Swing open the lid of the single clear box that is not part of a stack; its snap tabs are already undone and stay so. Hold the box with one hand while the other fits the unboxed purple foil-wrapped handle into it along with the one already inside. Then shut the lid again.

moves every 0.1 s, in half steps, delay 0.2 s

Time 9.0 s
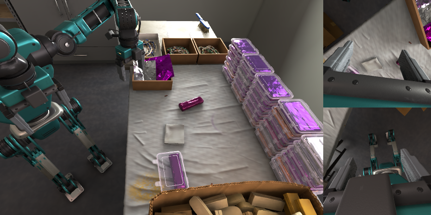C551 R429592313500600500436500423094e375548263 L474612387500600500564500577094e451566456

hold
L502500500
L506500497498500498500
L517500492495498493500
L529500489489498489500e500510502
L542500485486498484500e497510506
L555498480482498478500e500514504
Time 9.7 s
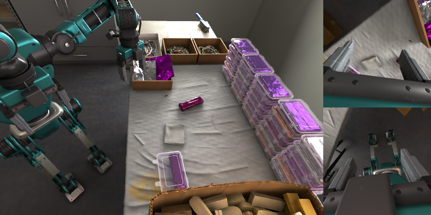C551 R429592313500600500436500423094e375548263 L478612385504600496563500577094e451568456

L565494477481498474500e499518508
L577486477477498469500e502522504
L587480476476498465500e502522504
L595474475476500459500e501524506
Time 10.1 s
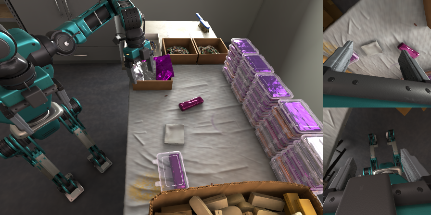C551 R429592313500600500436500423094e375548263 L492610380523595481562500578094e451571458

L602464473475500455500e506526501
L604454474476504449500e506528501
L605442476478506443500e506528501
L601430475481508439500e510530497
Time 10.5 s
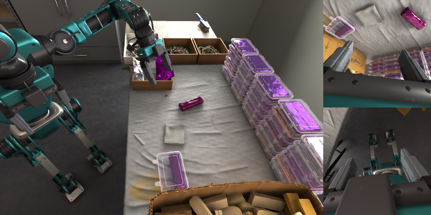C551 R429592313500600500436500423094e375548263 L514603375552578465562494578094e453577458

L594422474483510438500e513528493
L584412473488514432500e515522492
L570408470492518429500e515522490
L551404462498520425500e518526484
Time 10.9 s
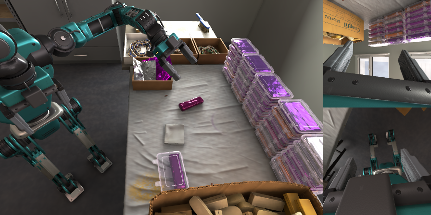C551 R429592313500600500436500423094e375548263 L532589370575547453562478576094e455584456

Re500500500 L532406453505522424500e522524480
L511408443509526423500e525518479
Re500498502 L488414432515530419500e525512475
L468434424521532420500e527508475
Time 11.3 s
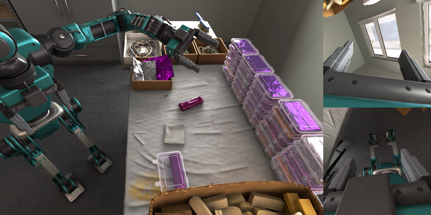C551 R429592313500600500436500423094e375548263 L542569361580503439552446566094e460589452

L451448418527534421500e527506471
L438470412535534423500
L430492411539534426500
L425514413543536426500
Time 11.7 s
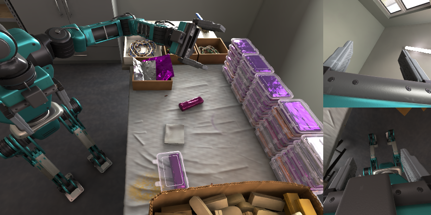C551 R429592313500600500436500423094e375548264 L534555343553474419522413543094e466590445

L426540421548536429500
L433560434554534432500
L444574447556532436500
L460586465559528440500
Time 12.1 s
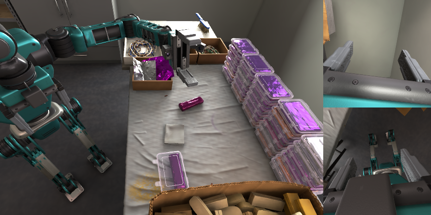C551 R429592313500600500436500423094e375548264 L516562324512490401470405506094e471586438

L476590483561526445500
L490588499560522450500e509468477
L504584515560518454500e506464479
L517574528557516458500e504466480
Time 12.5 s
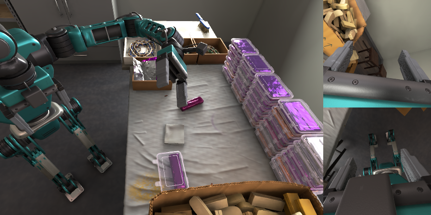C551 R429592313500600500436500423094e375548264 L510579319497527404435426481094e474581432

L526564539554512464500
L531552546552508468500
L535538550548504471500
L535528550543502475500e499472488
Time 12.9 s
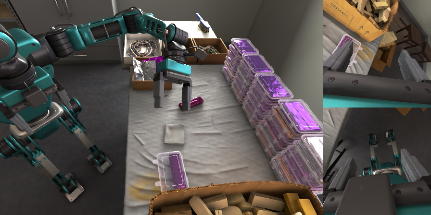C551 R429592313500600500436500423094e375548264 L515596327503568427413466464094e474574428

L531520548538500480500e497470490
L527510541532498484500
L522506535524498487500
L515502526517500492500
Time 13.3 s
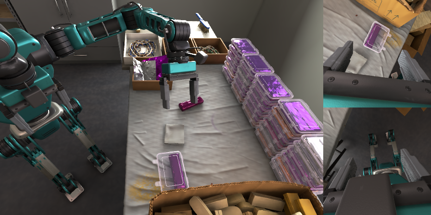C551 R429592313500600500436500423094e375548264 L522601338516585450410492458094e474569426

L510502517511500495500
L505500507
hold
hold
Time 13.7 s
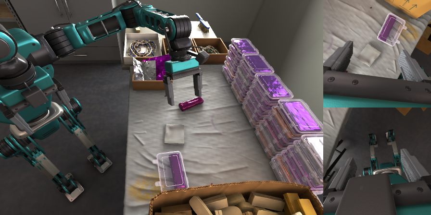C551 R429592313500600500436500423094e375548264 L524601342520588457409500458094e474568425

hold
R500506500 L500506500
R500520500e502520498 L500520500e500514500
R500536500e502536498 L500536500e500530500
R500546500e500544498 L500546498e500540500
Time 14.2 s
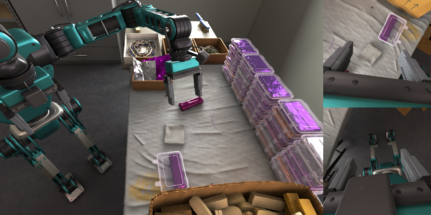C551 R429594313500600500436500423094e375550263 L524603342520588457409500458094e474569425

R500544500e500542500 L500546500e500542500
R500542500e500542500 L500542500e500542500
R500536500e500538502 L500534500e500540498
R500524500e500532504 L500524500502500500500e500532496
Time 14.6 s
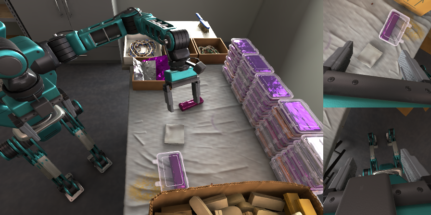C551 R429604313500600500436500423094e376559263 L524613342520588457409500458094e474579426

hold
hold
hold
hold
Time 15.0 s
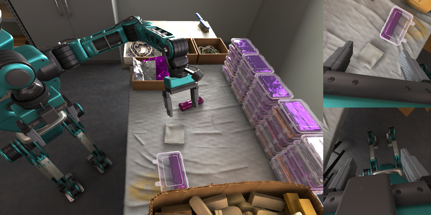C551 R429607313500600500436500423094e375563264 L525616342520588458409500458094e474582425

hold
L493504493498502500493
L485508486498504500478
L478516479498506500500
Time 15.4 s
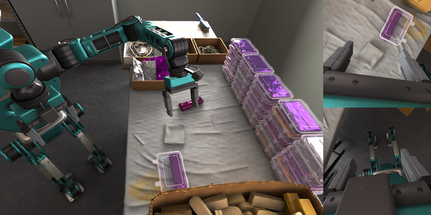C551 R429607313500600500436500423094e375563263 L524616342520588457409500458094e474583425

L475526473496508500472
L473532471496510500500
L473534471496510500475
L473532471494510499500
